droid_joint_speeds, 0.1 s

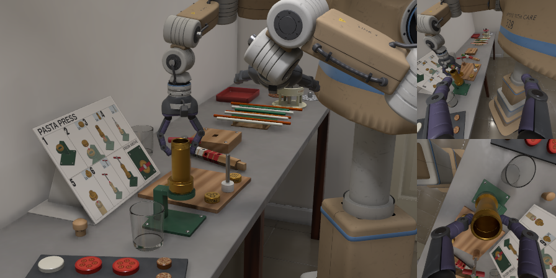R joints 93 13 -109 70 -73 9 152, 454 -178 1113, 0 0 -100, 100 -6 0, 45, tips 0 -31 146, 0 30 147. L joints 71 52 -49 97 -82 53 124, 321 173 1358, -33 -87 -38, -93 37 -6, 126, tips 0 75 146, 0 -74 147. Torso joints 753. Base. Camera 662 1151 1583, -20 -93 -31, -98 21 0

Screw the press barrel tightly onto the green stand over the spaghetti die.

[0.04, -0.01, -0.08, 0.02, 0.06, 0.05, -0.49, 0.60, 0.000, -0.027, 0.000, 0.000, 0.023, 0.001, 0.00, 0.00, 0.00, 0.00, 0.00, 0.00, 0.00, 0.00, 0.000, 0.000, 0.000, 0.000, 0.000, 0.000, 0.000, 0.000, 0.000, 0.00]
